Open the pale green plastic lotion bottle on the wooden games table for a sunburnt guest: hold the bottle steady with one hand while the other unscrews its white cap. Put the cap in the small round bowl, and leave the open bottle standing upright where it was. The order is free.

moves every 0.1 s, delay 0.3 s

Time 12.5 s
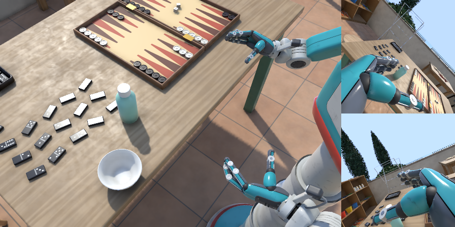C555 R542625382415500447450467580063t510492581i514569582m503570583r492570580l481569568e613596370 L535620306488496599597480511063t510508581i514431582m503430583r492430580l481431568e596603242

hold
Rt500499500i500502500
Rt500495498i500507497m500504498r500502499
Rt499489494i500513493m500510495r500507496l500504498
Rt499486491i500514491m500512492r500512493l499508494
Rt500488491i500512491m500512492r500513492l498513489
Rt500493493i500508492m500510492l499510490
Rr500507494
Rt501498498
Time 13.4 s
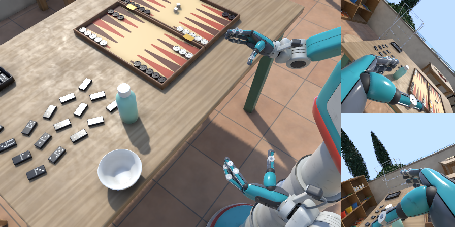C555 R542625382415500447450467580063t509483576i514579578m503578578r492576577l481571566e613596370 L535620306488496599597480511063t510508581i514431582m503430583r492430580l481431568e596603242

Rl499502497
hold
Lr500507501l500501501
Rl499502497 Li501500500m501500500r500528496l501516505
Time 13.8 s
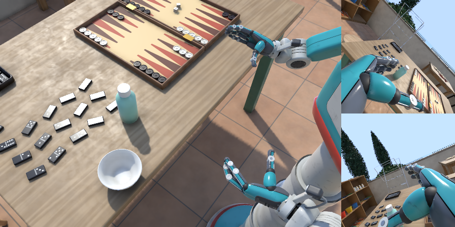C555 R542625382415500447450467580063t509476570i514586570m502588571r492587569l481580558e613596370 L535620306488496599597480511063t510508581i514431582m503430583r492430580l481431568e596603242

Li502500500r501542478l504536497
Lm501500500r502535465l505541479
Rl499502497 Lm501500500r501516471l503527470
Lr500503485l501508475
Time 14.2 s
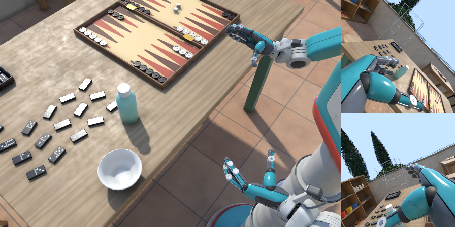C555 R542625382415500447450467580063t510475570i514587570m502588570r492588568l480581557e613596370 L535620306488496599597480511063t510508581i514431582m503430583r492448580l482440571e596603242

Lr500500496l500500490
hold
R494498501500499499500 L496495499498502501500r500500498l501500499
R483497504500497497500 L490488498496504502500
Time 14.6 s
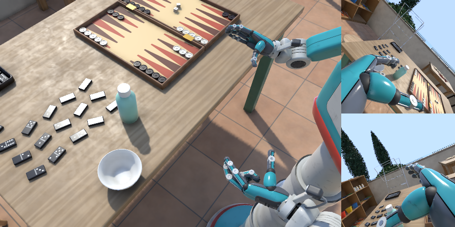C555 R542625382415500447450467580063t510475570i514587570m502588570r492588568l480581556e613596370 L535620306488496599597480511063t510508581i516431582m504430583r493474547l486475542e596603242

R471495507500495494500 L482480497494507504500
R460493509500494492500 L476474497491510505500r500500499l500500499
R457492510500493491500 L474472496490511505500
R459492510500493491500 L476473495490511505500l500500499
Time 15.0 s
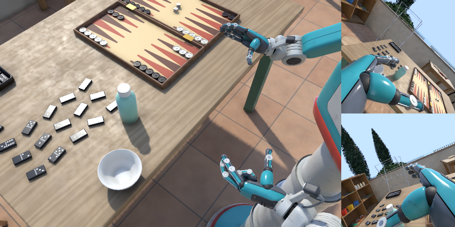C555 R537624383417502444446469578063t510475570i514587570m502588570r492588568l479582556e611597372 L532616305492500600598483508063t510508581i516431582m504430583r493474545l486475541e593602240

R462492509500494492500 L478474495491510505500
R464492509500494493500 L479474496491510505500
R464492509499494493500 L479474496491510505500
R462492509499494492500 L478473496491510505500
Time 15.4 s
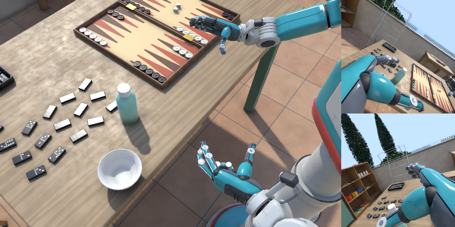C555 R519621387424513436435476572063t510475570i514587570m503588570r492588568l479582555e602596383 L522606304508514599599490494063t510508581i516431582m504430583r493474544l486475540e573590230

R459492509500493491500 L477472496490511506500
R458492509500493491500l500501499 L476471496489511506500
R458492509500493492500 L476470496490511506500e477457513
R461491509500493492500 L478472496491510505500e480461516
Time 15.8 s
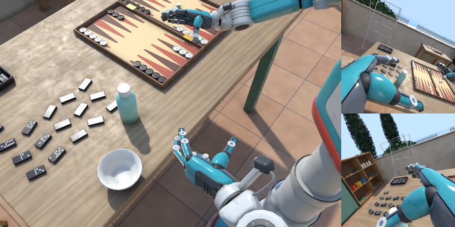C555 R503618391432520429426485566063t510475570i514587570m503588570r492588568l479583555e588593394 L513595302521527594598495480063t510508581i516431582m504430583r493474544l486475540e558573228

R466491509500494493500 L480474495491509505500
R472492507501496494500 L484478496492508505500
R479494504501497495500 L489483497495506504500
R487496501500497497500 L494489498497504502500
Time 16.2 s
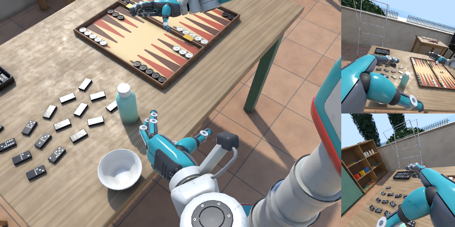C555 R485616395443527422418495558063t510475570i514587570m503588570r492588568l479583554e567585399 L502584301532542585594498466063t510508581i516431582m504430583r493474544l486475540e549555233

R495497499 L498494499
hold
hold
hold
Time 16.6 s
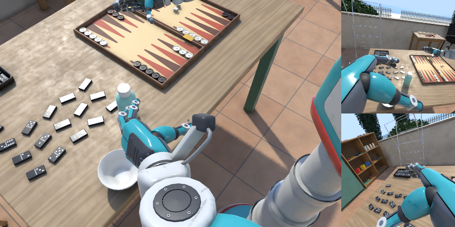C555 R477614398449531420416500554063t510475570i514587570m503588570r492588568l479583554e555583396 L497578300536550579591500458063t510508581i516431582m504430583r493474544l486475540e545548237

hold
hold
R503498497 L502499498
R504498496 L503499498
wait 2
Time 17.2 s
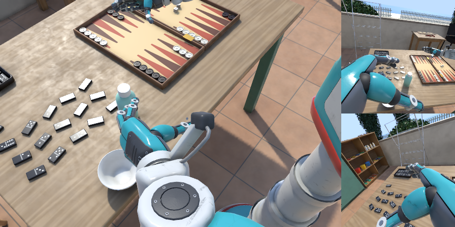C555 R477614398449531420416500554063t510475570i514587570m503588570r492588568l479583554e554583396 L497578300536550579591500458063t510508581i516431582m504430583r493474544l486475540e545548238

hold
hold
R502501499 L502502499
R502505499e499508499 L502507499e498507502
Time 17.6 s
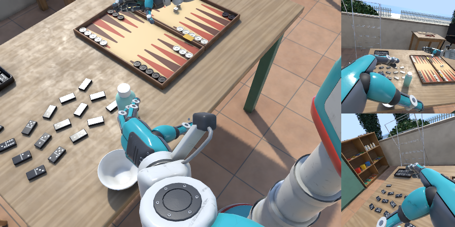C555 R477614397449531420416500554063t510475570i514587570m503588570r492588568l479583554e555583396 L498578300536550579591500458063t510508581i516431582m504430583r493474544l486475540e545548237

R502511498e499514500 L502512499e498512502
R502516499e499517500 L502516499e498517501
R502519499e498520499 L501520499e498521501
R502523498e497523498 L501524499e497524501
R502526498e496525497 L501526499e497525500
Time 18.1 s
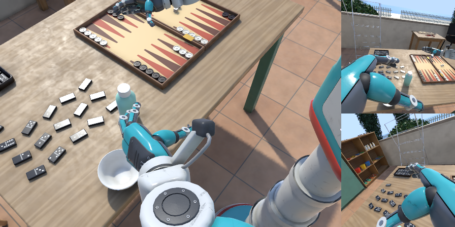C555 R477617397449531420416500554063t510475570i514587570m503588570r492588568l479583554e555586396 L498581300536550579591500458063t510508581i516431582m504430583r493474544l486475540e545551237

R502525498e496524498 L502525498e497525500
R502522499e498522499 L502522499e498523500
R502520499e499522500 L502521499e498522501
R502521499e498523499 L502522499e497523501
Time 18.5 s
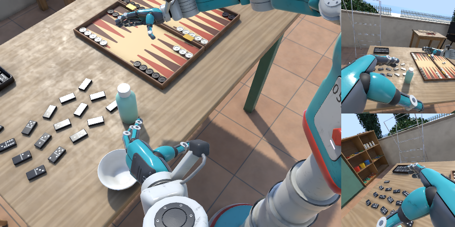C555 R477627397449531420416500554063t510475570i514587570m503588570r492588568l479583554e554595396 L498591300536550579591500458063t510508581i516431582m504430583r493474544l486475540e545560237

R502520499e499522500 L502521499e497522501
R502520498e499521500 L502521499e497522501
R502521498e498522500 L501522499e497523500
R502522499e498522499 L501522499e497524500
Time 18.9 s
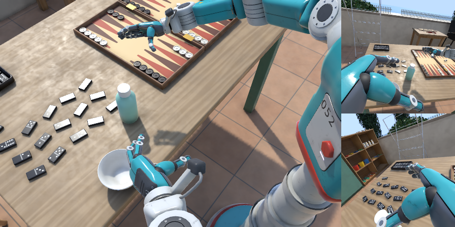C555 R477637397449531420416500554063t510475570i514587570m503588570r492588568l479583554e554605396 L498601300536550579591500458063t510508581i516431582m504430583r493474544l486475540e544570237

R502522499e498522500 L502522499e497523500
R502521499e499522500 L502521499e497522500
R502520499e499522500 L502521499e497522500
R502520498e499521500 L501521499e497522500
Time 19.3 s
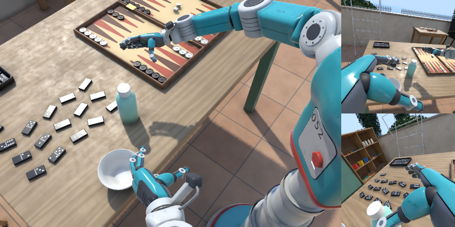C555 R477647397449531420416500554063t510475570i514587570m503588570r492588568l479583554e554614397 L497611300536550579591500458063t510508581i516431582m504430583r493474544l486475540e544579236

R502520498e499521500 L501520499e497522500
R502520499e499521500 L502521499e497522500
R502520499e499521500 L502521500e497522500
R502520499e498521500 L502521500e497522500
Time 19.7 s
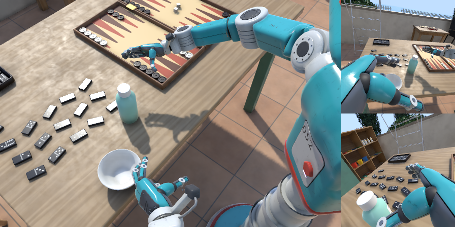C555 R477656397449531420416500554063t510475570i514587570m503588570r492588568l479583554e554623397 L498620300536550579591500458063t510508581i516431582m504430583r493474544l486475540e544588236

R502519499e499520500 L502520499e497521500
R502519499e499520500 L502519499e497520500
R502517498e499519501 L501517499e498519500
R501513498e500516503 L501514499e498517501
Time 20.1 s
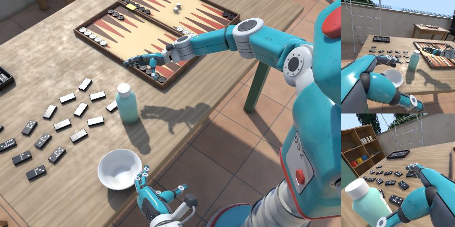C555 R477665397449531420416500554063t510475570i514587570m503588570r492588568l479583554e554632398 L498629300536550579591500458063t510508581i516431582m504430583r493474544l486475540e543598235

R502508499e500511503 L502509499e499512501
R502503499
hold
hold
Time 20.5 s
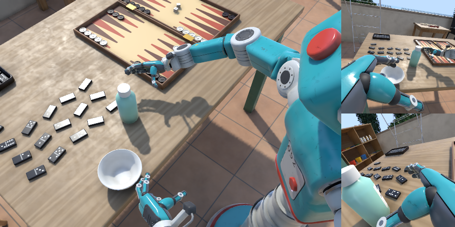C555 R477673397449531420416500554063t510475570i514587570m503588570r492588568l479583554e555639399 L498637300536550579591500458063t510508581i516431582m504430583r493474544l486475540e543605235

hold
hold
R499501491t500504504i500491508m500490508r500491507l502492508
R494504482t500510508i500489509m500488509r500488509l502490510
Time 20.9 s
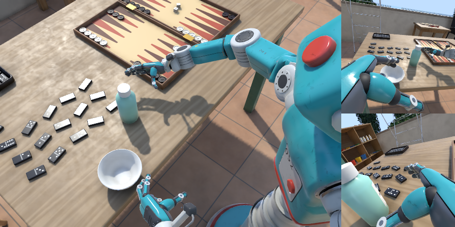C555 R477673397449531420416500554063t510475570i514587570m503588570r492588568l479583554e555640399 L498638300536550579591500458063t510508581i516431582m504430583r493474544l486475540e543606235

R489507473t500511507i500489508m500488508r500488508l502490509
R486508468t500508505i500493504m500494503r500495503l501496504 L501499498
R486508470t500505503i500496502m500497502r500497502l500498502
R488507475i500499500m500500501
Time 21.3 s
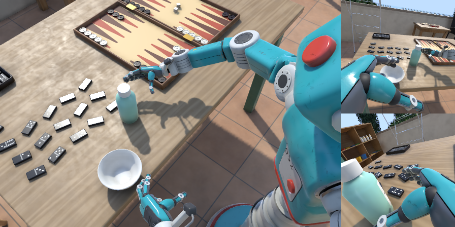C555 R475675392449531420416500554063t510481575i514579577m503579578r492579575l481576562e554641398 L498638300536550579591500458063t510508581i516431582m504430583r493474544l486475540e543606235

R492506481t500503501i500493502m500496501 L502499499
R495504486t500493496i500500501m500499500
R498502492t499500500i500501500m500499500
Rt500516503i500494501m500496501
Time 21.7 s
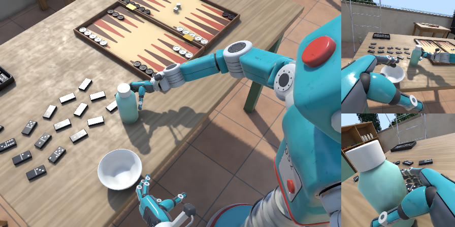C555 R468679381449531420416500554063t510488579i514574579m503575580r492575578l481573565e550646394 L498638299536550579591500458063t510508581i516431582m504430583r493474544l486475540e543606235

Rt500502500i500500499m500501500
Rt500505501i500494502m500499500r500496501l500496502
Rt500493498i500505498m500503500r500499500l501500500
Rr500501500l500501499
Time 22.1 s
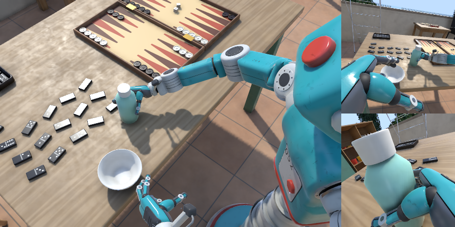C555 R467680379449531420416500554063t510494581i514569582m503572581r492574578l481572565e549648393 L498638299536550579591500458063t510508581i516431582m504430583r493474544l486475540e544606235

R501499500m500501500
hold
R502499500
hold
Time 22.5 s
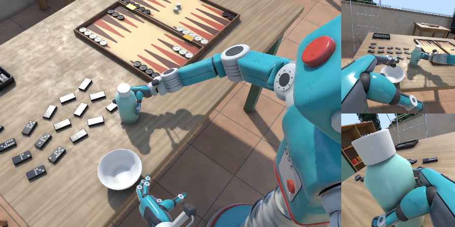C555 R467680379449531420416500554063t510489579i514572580m503574581r492574578l482572565e549648393 L498638299536550579591500458063t510508581i516431582m504430583r493474544l486475540e544606235

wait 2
Rt500505502i500497502m500495502r500493502l500496503 L501499499t500493501i500507501m500505500
hold
Rt500504502i500496502m500495501l500496503 Lt500494500i500506500m500505500
Ri500495502m500496501r500494500l500497502 Lt500496500i500503500m500505500
